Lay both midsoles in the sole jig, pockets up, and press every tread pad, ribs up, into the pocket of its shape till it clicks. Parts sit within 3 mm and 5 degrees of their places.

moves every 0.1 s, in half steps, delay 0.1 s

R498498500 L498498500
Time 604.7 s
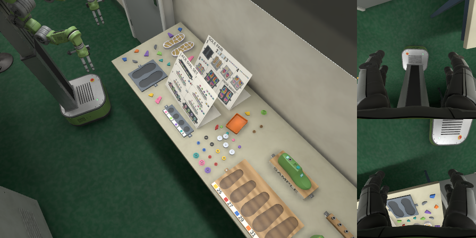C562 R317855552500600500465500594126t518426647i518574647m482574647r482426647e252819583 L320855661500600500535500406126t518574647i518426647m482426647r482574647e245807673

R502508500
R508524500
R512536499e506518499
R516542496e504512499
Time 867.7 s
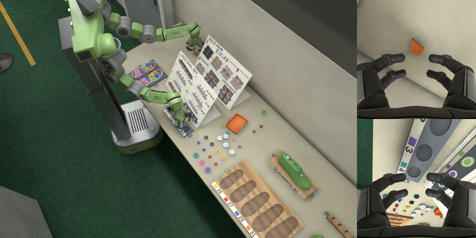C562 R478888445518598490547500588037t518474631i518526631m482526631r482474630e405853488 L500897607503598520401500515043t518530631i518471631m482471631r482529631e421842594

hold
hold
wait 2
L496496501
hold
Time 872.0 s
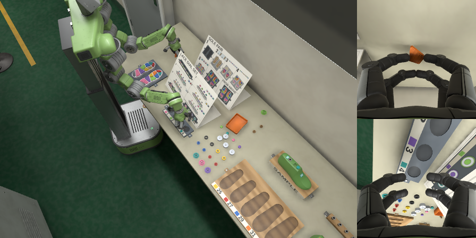C562 R479889445518598490547500588037t518474631i518526631m482526631r482474630e405853488 L465890590518598510448501585024t518520632i518480631m482493630r482506630e387860591

L382502443499580502500
Re500502500 L380502443501580503500e391498513
L379502445501580504500
L382502448499576504500
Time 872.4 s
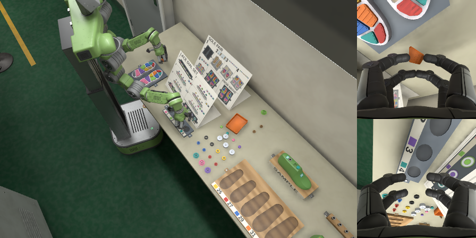C562 R479888445518598490547500588037t518474631i518526631m482526631r482474630e405853488 L440890577521598499505499600024t518520632i518480631m482493630r482506630e363863593

L397508455499566502500
L417516465499552502500
L446522479499532502500
L472522489497516501500
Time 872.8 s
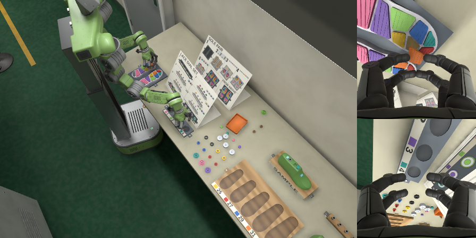C562 R478888445518598490547500588037t518474631i518526631m482526631r482474630e405853488 L419893568518598491548499588024t518520632i518480631m482493630r482506630e343862599

L489516494
L496510499499502502500
L499506502
hold
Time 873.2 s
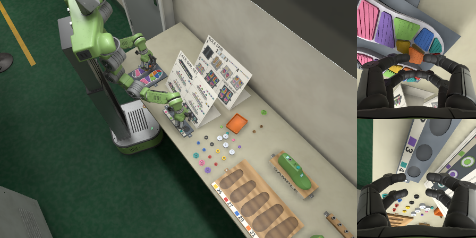C562 R479889445518598490547500588037t518474631i518526631m482526631r482474630e405853488 L418895567516598490551500586024t518520632i518480631m482493630r482506630e341863600

hold
hold
L498502499501512498500
L498506499501524498500
L497508501500520500500
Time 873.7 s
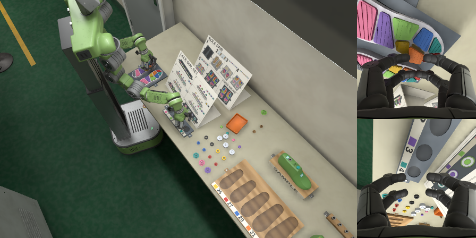C562 R479889445518598490547500588037t518474631i518526631m482526631r482474630e405853488 L418896567516598489554500584024t518520632i518480631m482493630r482506630e341863600

L499508502
hold
hold
hold
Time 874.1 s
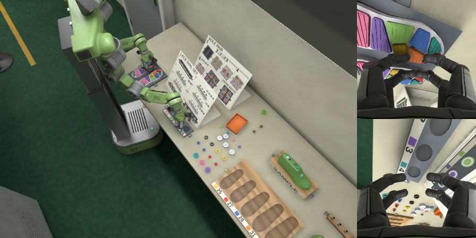C562 R479889445518598490547500588037t518474631i518526631m482526631r482474630e405853488 L418897567515598488561500579023t518520632i518480631m482493630r482506630e341863600

hold
hold
L498500499
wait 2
Lt500497498i500505498m500502499r500497499
Lt500499500i500502500m500501500r500499500
Lt500501500i500499500m500499500r500501500
Li500498500m500499500
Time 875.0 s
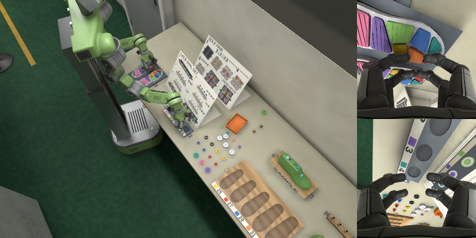C562 R479889445518598490547500588037t518474631i518526631m482526631r482474630e405853488 L418897567515598488561500579024t518520632i518480631m482493630r482506630e341863600

L499496502t500502500i500497500m500498500r500502500
L499490502t500503500i500496501m500497500r500503500
Lt500505499i500494500m500490500r500510500
Lt500506499i500492500m500485500r500517500
